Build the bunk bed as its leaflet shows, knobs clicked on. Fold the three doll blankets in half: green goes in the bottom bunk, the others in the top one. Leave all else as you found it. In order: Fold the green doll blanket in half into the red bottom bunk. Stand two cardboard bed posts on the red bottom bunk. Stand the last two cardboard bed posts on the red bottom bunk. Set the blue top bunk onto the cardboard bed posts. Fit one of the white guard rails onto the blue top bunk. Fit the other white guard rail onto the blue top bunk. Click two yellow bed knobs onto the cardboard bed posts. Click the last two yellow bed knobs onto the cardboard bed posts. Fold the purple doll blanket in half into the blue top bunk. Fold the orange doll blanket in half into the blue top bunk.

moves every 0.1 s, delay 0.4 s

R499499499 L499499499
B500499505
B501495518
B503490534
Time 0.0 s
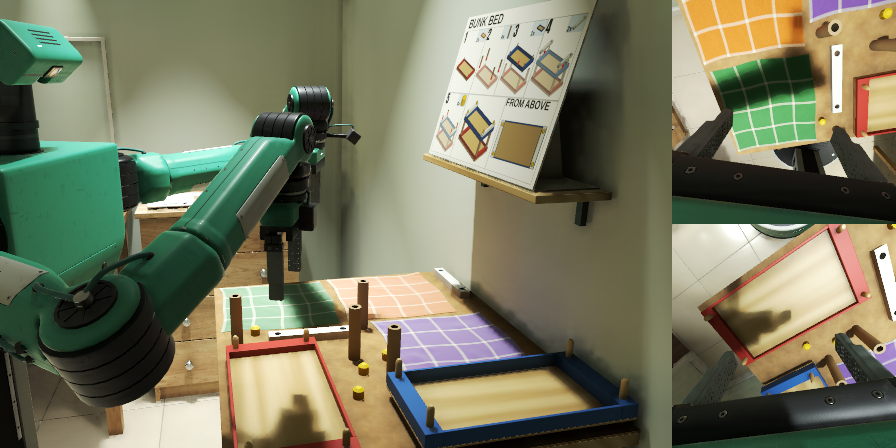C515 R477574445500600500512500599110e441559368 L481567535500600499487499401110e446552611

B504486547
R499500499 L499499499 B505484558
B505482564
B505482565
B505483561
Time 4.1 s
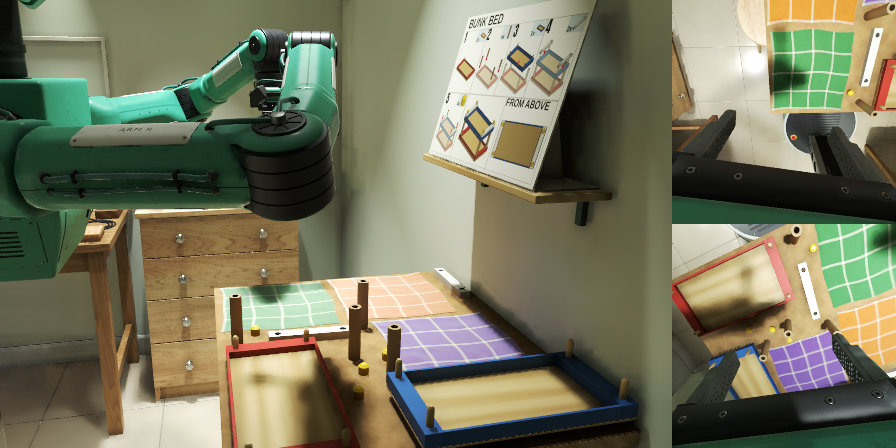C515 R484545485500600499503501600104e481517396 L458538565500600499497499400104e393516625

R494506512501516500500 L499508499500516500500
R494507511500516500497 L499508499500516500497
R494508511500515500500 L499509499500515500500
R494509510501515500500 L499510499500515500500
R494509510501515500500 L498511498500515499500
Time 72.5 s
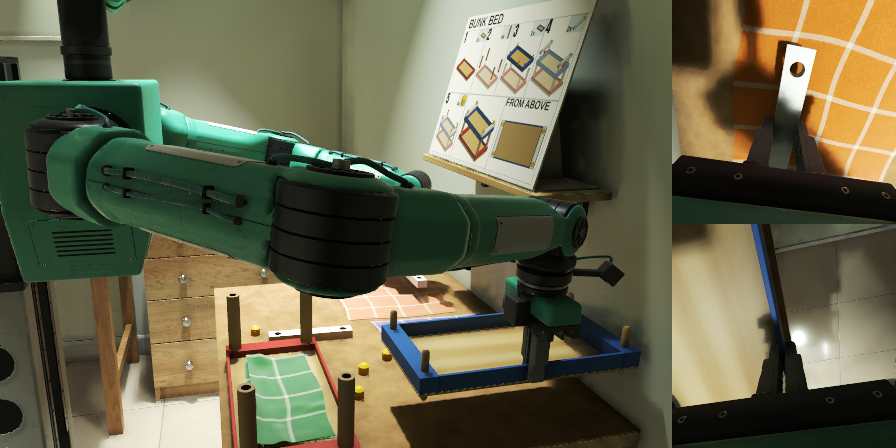C515 R564595421500600500524500403004e493527359 L538615568501600500403501474023e453548610

R487489501501493500500 L476488492500490501500
R485490502500490501500 L477485490500488501500
R483490504500488501500 L478483490500486500500
R482491505501486500500 L479482490499485500500
R482493505501485500500 L480482490499484500500
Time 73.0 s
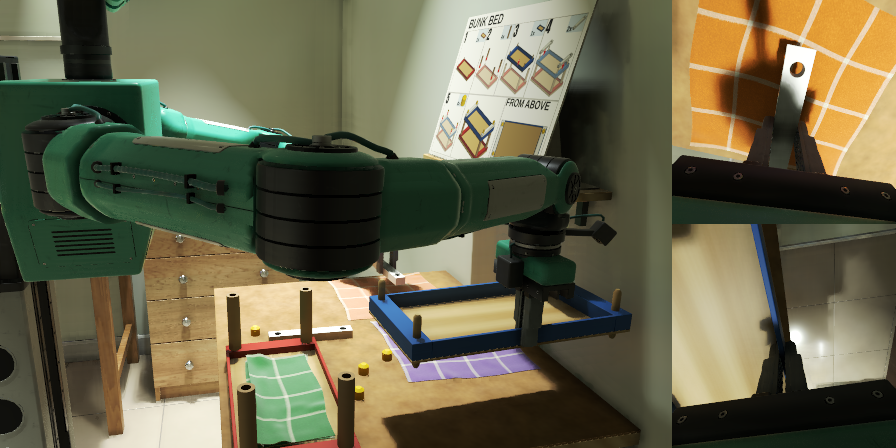C515 R559584421500600500530500405004e490523356 L523611564500600500407501463023e446547617

R483495506501485500500 L481482489500484500500e498493503
R485496507501486500500 L483484490500486500500
R486497507501487501500 L484487491500487500500
R486498508501488501500 L484489490500487500500
R487498509501488500500 L484488490500487500500
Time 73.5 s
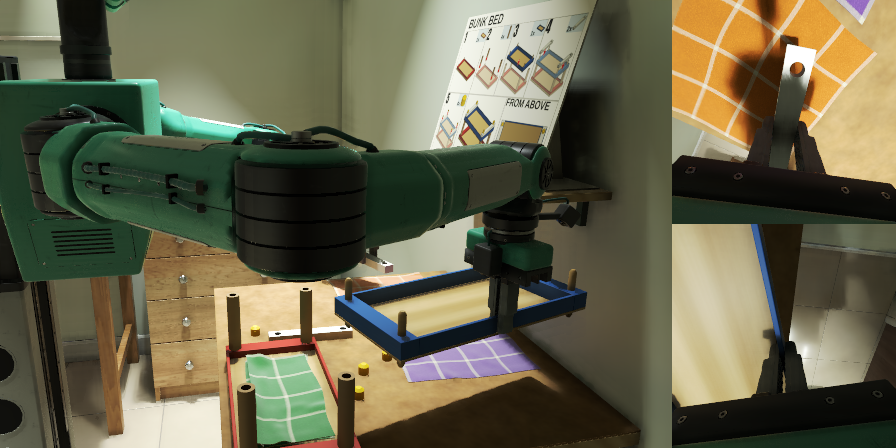C515 R550581422500600500555500416004e487523352 L512602558500600500421500438023e442544620

R487498509500487500500 L484488490500487501500
R486498509500487501500 L484489490499487500500
R487498510501488501500 L485489490499487500500
R487498511501488501500 L485489491500487500500
R487498512500487501500 L485489490500488500500
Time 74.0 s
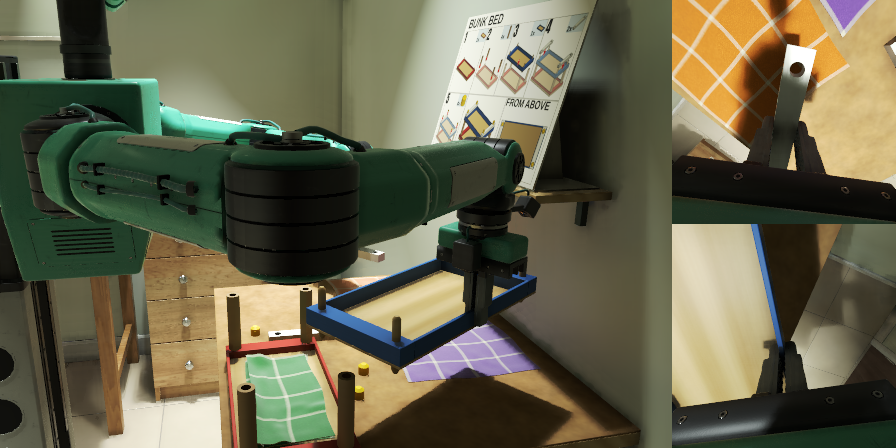C515 R543580427501600501574500433004e487523351 L503595552500600501440501420023e441542621

R487498512500487501500 L485490490500488500500
R487498513501487500500 L486490491500487500500
R487498514501487500500e505497506 L487490490500487500500
R487498515500487501500 L487490489500488500500e506495496
R488498515500487501500 L488491490500488500500
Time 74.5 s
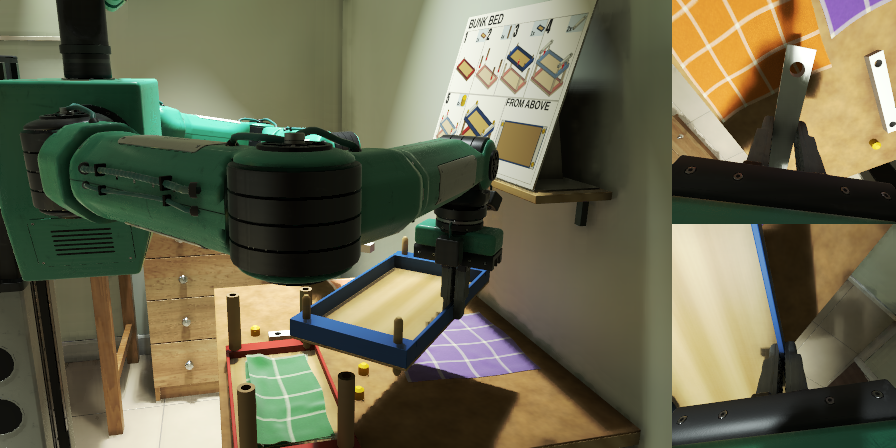C515 R536580432500600500589500454004e488523352 L496590546500600500461500408023e441542622

R488499515501487501500 L488492491499488500500
R488498516501487501500 L488492490499488500500
R488498517500486501500 L489492490500488500500
R488498517500486501500 L490492490500488500500
R488498518500487500500 L490493490500488500500
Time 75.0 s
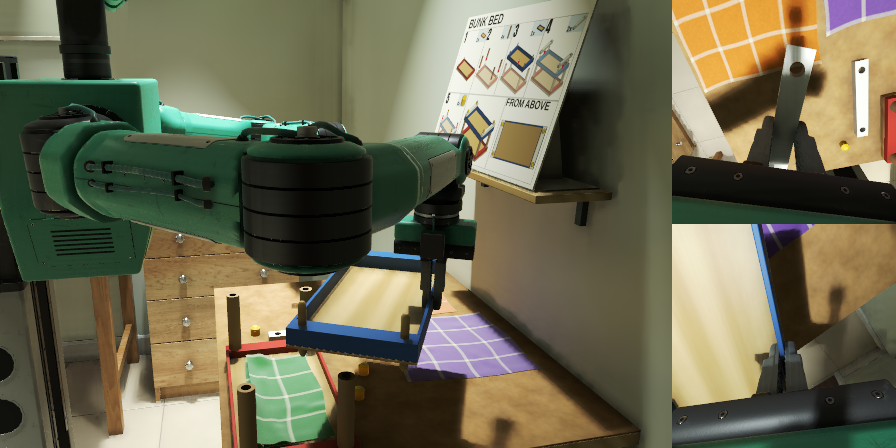C515 R530580440500600500598500479004e490522355 L489585541500600500485500401023e443540621

R489498518500487500500 L491494490500488500500
R490498518500487501500 L492494491500489500500
R491498516500489501500 L493495492500491500500
R493498513500492501500 L495497494500493500500
R495498509500494501500 L496498496500495500500
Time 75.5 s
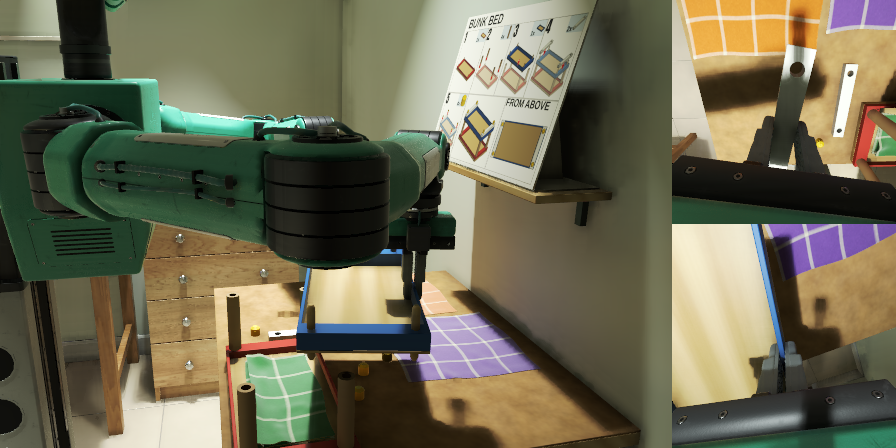C515 R524580449500600500600500505004e495522361 L484581535500600500509500400023e446540618

R497498505 L498498498
R498499502500499500500
hold
R499498499
R499498499500500501500 B499500500
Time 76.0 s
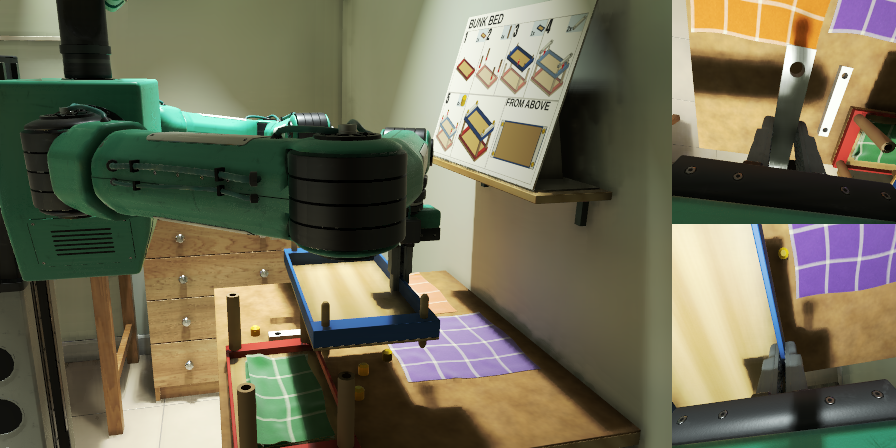C515 R521580456500600500597500522004e498522366 L481580531500600500523500403023e448540616

R499498500 B491500500
L498499500 B476500500
B462500499
B454500499
B454500500
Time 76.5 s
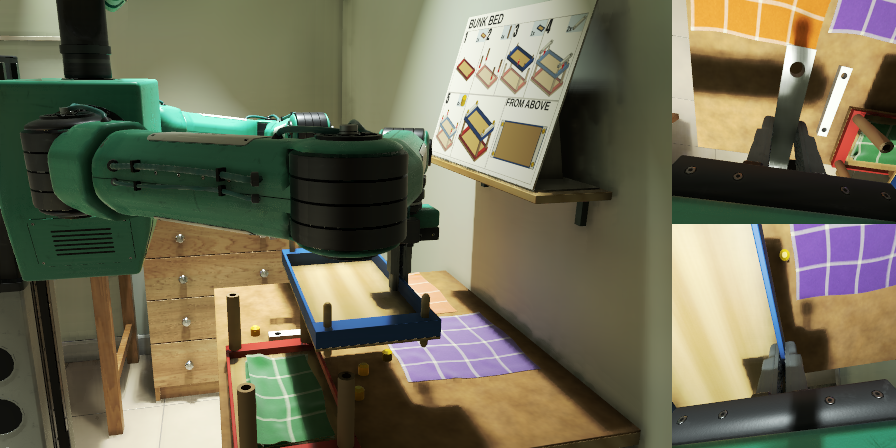C515 R520580456500600500597500523004e496523365 L481580531500600500523500403023e447540616

B461500500
L504502501 B475500499
hold
hold
hold
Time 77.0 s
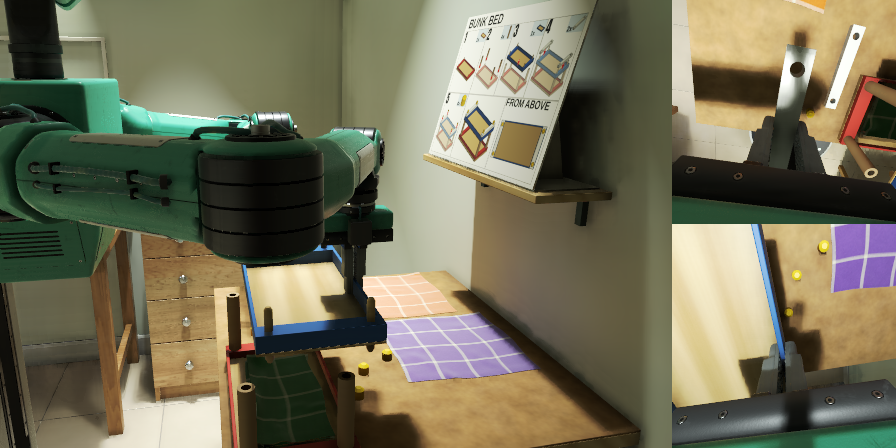C515 R498579451501600500597499523004e474523360 L458579526501600501523500403023e425540611

hold
hold
hold
hold
hold
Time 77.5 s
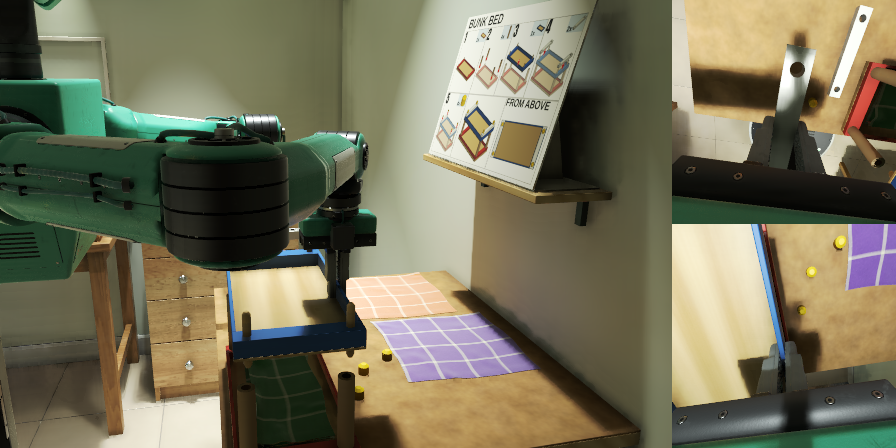C515 R496581450499600500597501523004e472523359 L457580525500600500522500403023e423540610

hold
hold
R498500500
R498502500
R498505500500499501500
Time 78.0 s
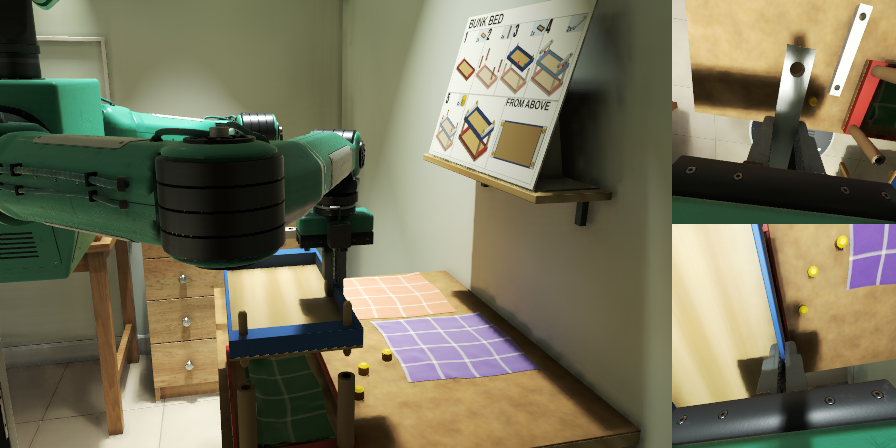C515 R495580450500600500597500523004e472523359 L456580525500600500522500403023e423540610

R497507500
R498508499
R498507500
R498505500
R499503500
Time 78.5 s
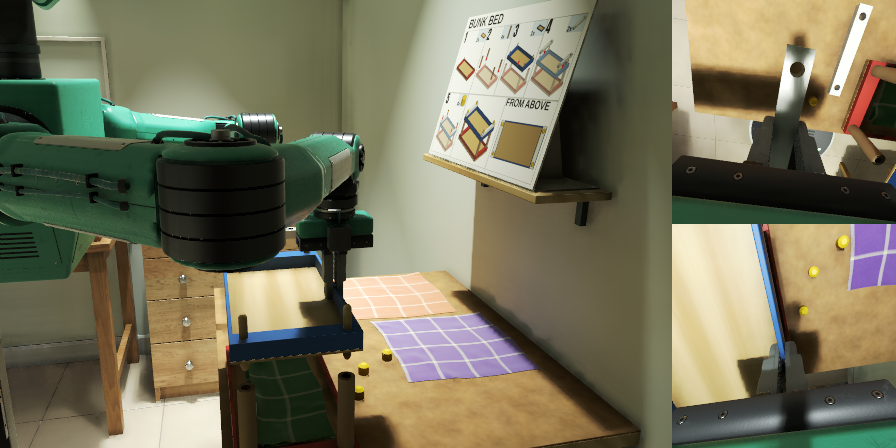C515 R495582450500600500597500524004e472524359 L456580525500600500522500403023e423540610

R499501500
hold
hold
hold
hold
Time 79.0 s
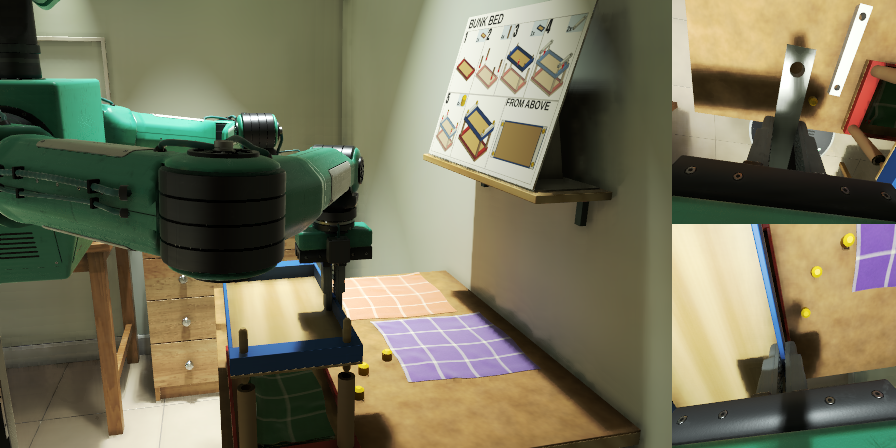C515 R495586450500600500597500523004e472526359 L456580525500600500522500403023e423540610

R498498500
R498498499
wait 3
R498499501
R498501502
R499502501
R499502500
R498502500
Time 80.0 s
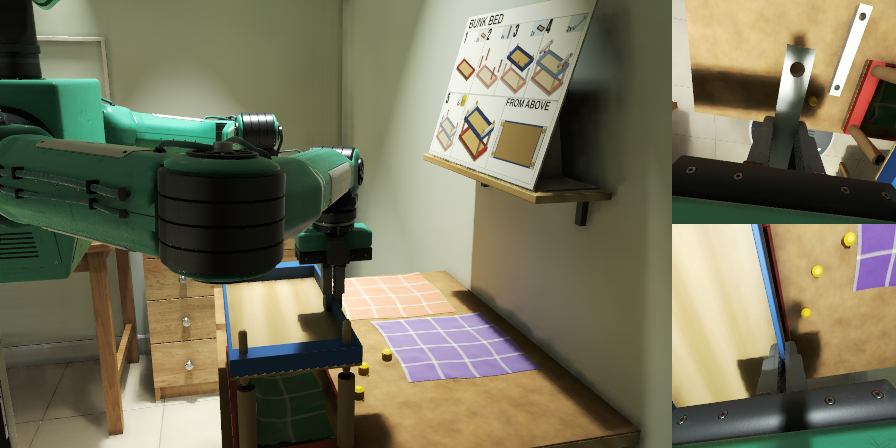C515 R494586450500600500597500523004e472526359 L456580525500600500522500403023e423540610

R498502500
R499502500500499500500
R499502501
R499502500
R499502500
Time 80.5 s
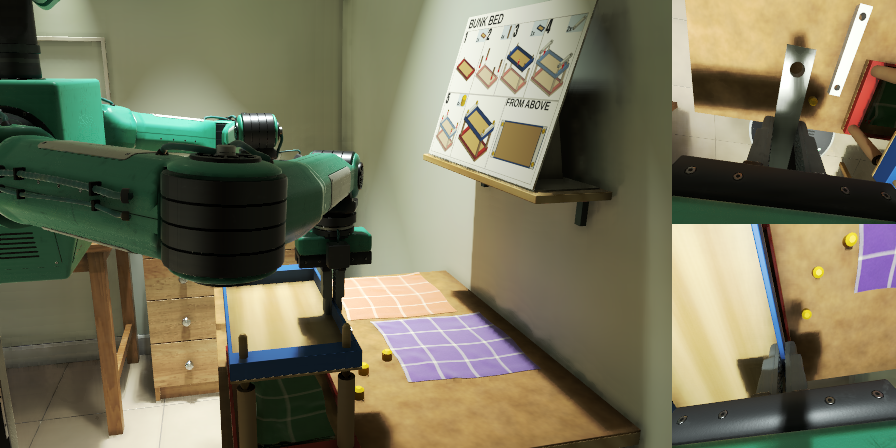C515 R494588450500600500597500523004e472527359 L456580525500600500522500403023e423540610

R499502500
R498503500
R498503500
R498502500
R499502501
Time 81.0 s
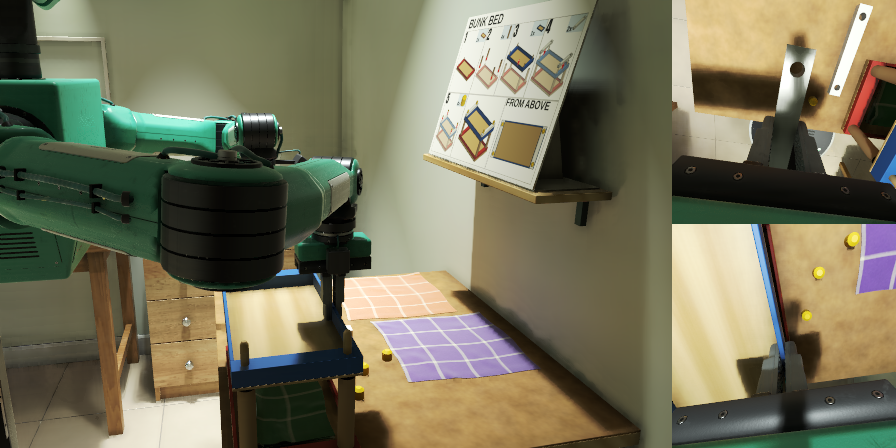C515 R494591450500600500597500524004e472528359 L456580525500600500522500403023e423540610

hold
hold
hold
hold
R498502500500500500524
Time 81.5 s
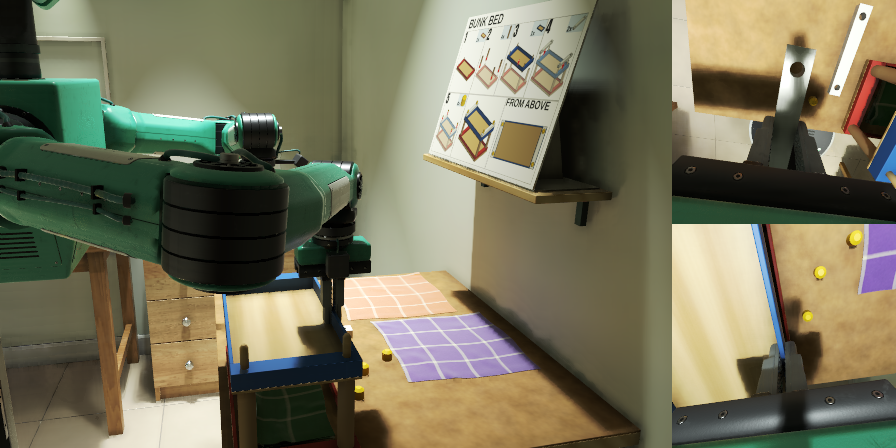C515 R494592450500600500597500524004e472528360 L456580525500600500522500403023e423540610

R498501500
hold
hold
hold
R499492499
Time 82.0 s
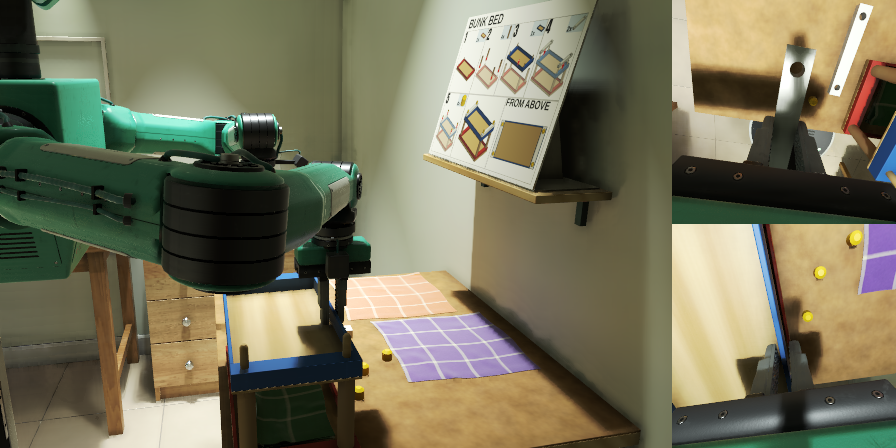C515 R494592450500600500597500524028e472528360 L456580525500600500522500403023e423540610

R500484499
R501476500
R501472501500500500503
R503477503500498500500
R505485506500496500504
R507489512500493500500e508494513
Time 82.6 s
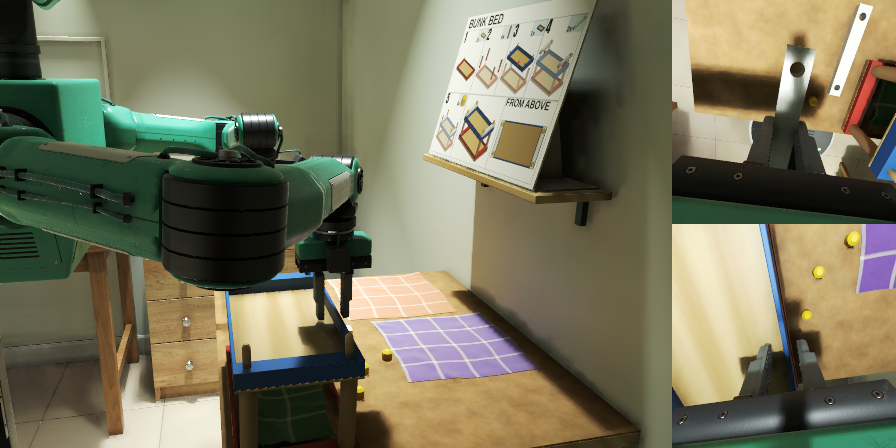C515 R495587450500600500597500524028e472526359 L456580525500600500522500403023e423540610

R509491518500489500500e511493519
R510493522500486500500
R510493525500483500504
R509494526500482499500
R507496526500482499500
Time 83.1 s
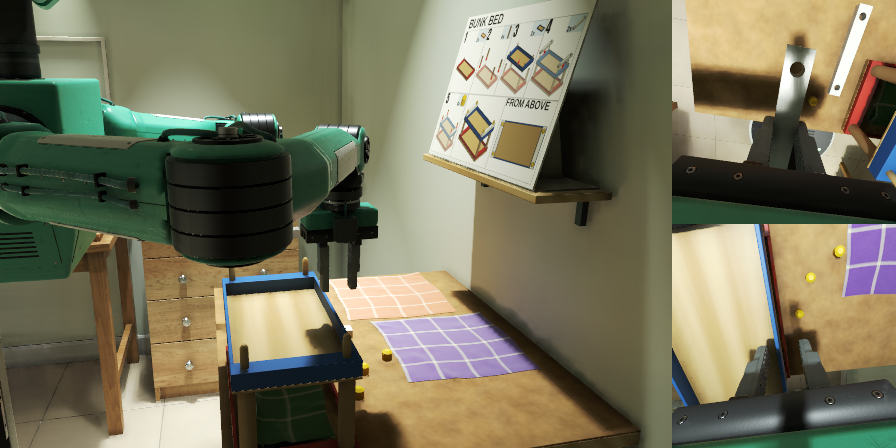C515 R498578454500600500595500532034e475521365 L456579525500600500522500403023e423540610

R504497524501483500500
R501498522501484500503
R499499519500485499500
R498499518500485499500
R498500518500485500500
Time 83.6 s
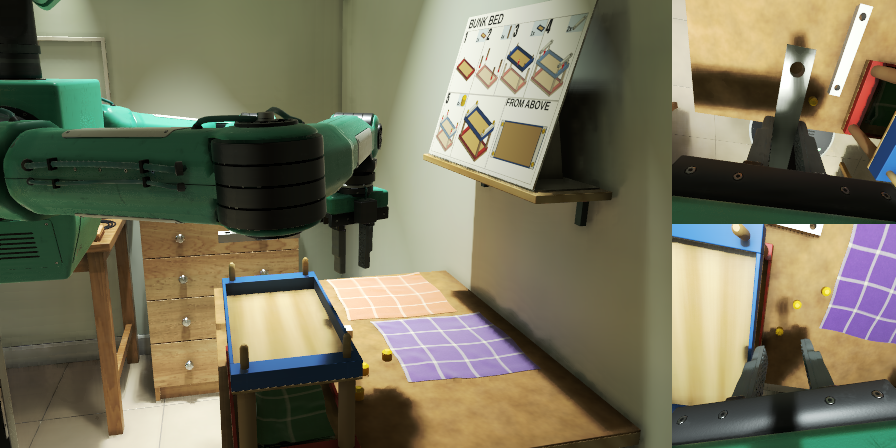C515 R503575468500600500579500561038e481521378 L456580525500600500522500403023e423540610

R498501518500485500500
R497502518500486500500
R497503518501485500503
R497503518501485500500
R496503517500485500500
